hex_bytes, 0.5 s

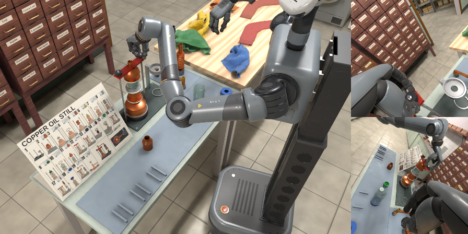R 201 837 1292, 0 100 0, -87 0 -49, 9, tips 17 34 123, 25 60 124, 6 59 125, -13 40 67. L -153 858 1135, 0 100 0, 65 0 -76, 19, tips 21 -29 123, 25 -66 125, 6 -62 123, -14 -43 56. Base. Camera 1956, 0 74 67, 100 0 0

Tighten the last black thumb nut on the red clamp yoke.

800800800800800800E7A800800800800800800800800800800800800800800800800800800AD080D90D83F80974F82480075D8277FE808824800800800
